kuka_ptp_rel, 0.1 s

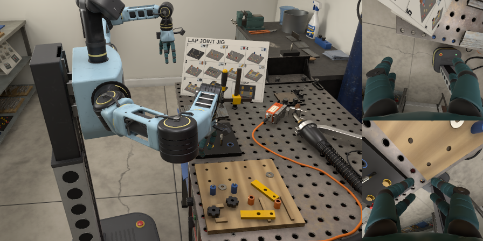R joints 110 66 -111 129 -79 80 19, 358 -205 92, -7 9 -99, -76 -65 -1, 31, tips 18 -24 131, 19 24 131, -19 24 131, -19 -24 131. L joints 3 105 9 109 -71 96 -69, 387 417 207, 0 0 -100, 0 -100 0, 112, tips 19 66 131, 19 -66 131, -19 -66 131, -19 66 131. Torso joints 670. Base. Camera 47 -1071 777, 22 82 -53, 96 -27 -1

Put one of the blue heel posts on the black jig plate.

R: PTP_REL {A1 0.03, A2 5.13, A3 0.17, A4 0.32, A5 -1.44, A6 0.87, A7 6.67}
R: GRIP(30.7)
